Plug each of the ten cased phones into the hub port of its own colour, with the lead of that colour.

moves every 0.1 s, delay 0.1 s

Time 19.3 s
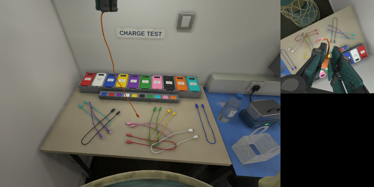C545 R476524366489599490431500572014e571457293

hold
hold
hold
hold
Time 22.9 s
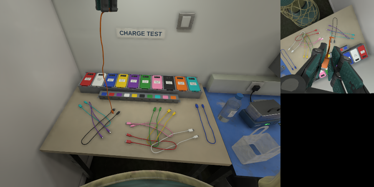C545 R476524366489599490431500572014e571457293

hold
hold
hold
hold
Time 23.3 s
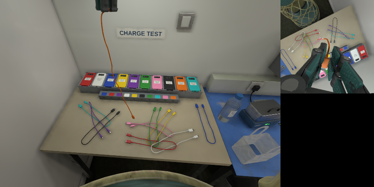C545 R476524366489599490431500572014e571457293

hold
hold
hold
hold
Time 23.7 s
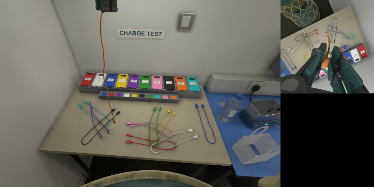C545 R476524366489599490431500572014e571457293

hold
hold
R504500498503486497500e514509515
R510500497507472494500e523513520
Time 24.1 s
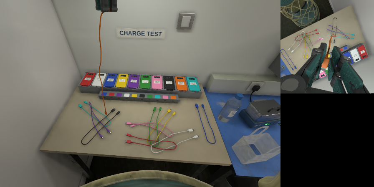C545 R476524366490599490429500570014e572457293

R517501497510468494500e531515520
R522500494510468495500e540519521
R524499492511467496500e545522517
R526500493511467497500e545519507
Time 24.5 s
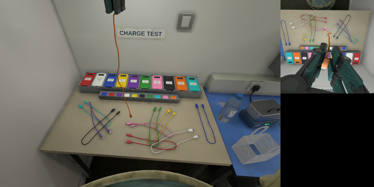C545 R484524364500600504404499529014e585464302

R530500492511468499500e548517497
R534499489511470500500e555521494
R541499486509481500500e560533502
R547500486505493501500e560543511
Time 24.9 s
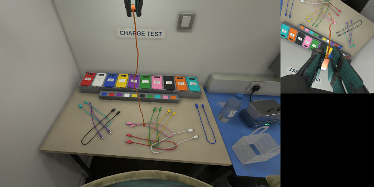C545 R501523359496597523402500481014e614477303

R549501487e556548513
R550501486500501500500e549541501
R551500484e543532487
R551498482e541528481
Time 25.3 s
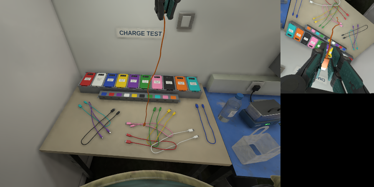C545 R520524354494597525402499480014e632491304

R551499483e538529480
R550500485e536537487
R550500485e534542492
R548500485e531539489
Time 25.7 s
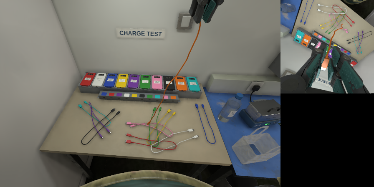C545 R543524347494597525402499480014e651506297

R543499486
R537500487
R529509489
R524521491e516533496
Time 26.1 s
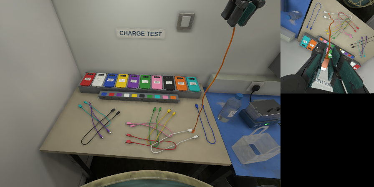C545 R561524341494597525402499481014e663522291

R521534492e516541500
R518545493e517544496
R511551495
R504553499
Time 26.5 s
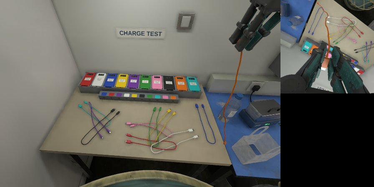C545 R570541338495597525402500481014e671540288

R498553507499500499500
R493552515498500499500
R491549522497500500500
R491546527496500500500
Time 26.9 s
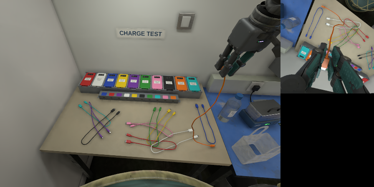C545 R568567344496598522402500481014e674552288

R491544530494500499500
R490542533494500499500
R490542534493500499500
R490542534492501498500
